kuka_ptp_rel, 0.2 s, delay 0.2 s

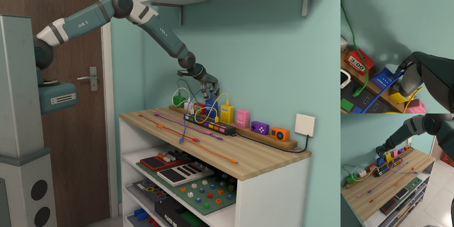R joints 38 54 78 1 -7, 642 -449 115, 10 -18 -98, 83 -53 18, 2, tips 17 35 107, 18 57 109, 7 46 63. Torso joints 712. Base. Camera -671 -816 376, 89 39 -24, 41 -91 1

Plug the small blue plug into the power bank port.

PTP_REL {A1 0.00, A2 0.10, A3 0.03, A4 -0.11, A5 0.00}
GRIP(0.3)
